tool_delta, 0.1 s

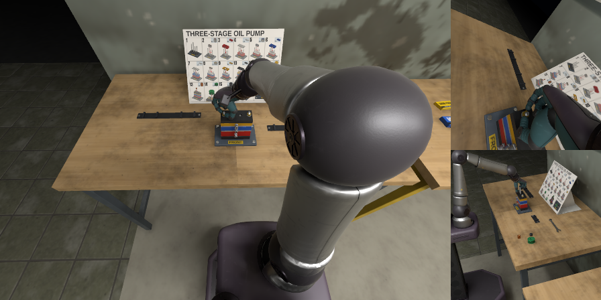R -3 476 491, 0 100 0, -72 0 69, 7, tips 19 32 105, 18 62 107, 7 45 69, -10 42 62, -22 40 56. Camera 594, 0 82 57, 100 0 0

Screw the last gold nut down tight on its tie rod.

R500500500500500500499t490501501i509497500m500500499r500500499l500500500
